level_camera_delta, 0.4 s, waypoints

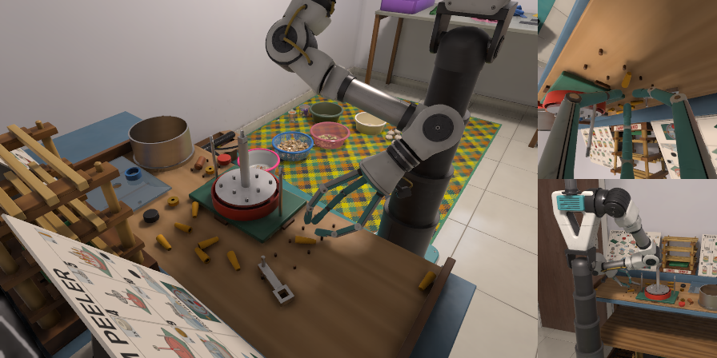R 88 496 501, -70 71 -8, -25 -35 -90, 21, tips 0 -17 199, 15 8 199, -15 9 200. Base. Camera 567, -1 60 80, 100 2 0

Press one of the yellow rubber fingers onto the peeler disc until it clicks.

R486532498500500500501t500500500i500500500m500500499 B500500500
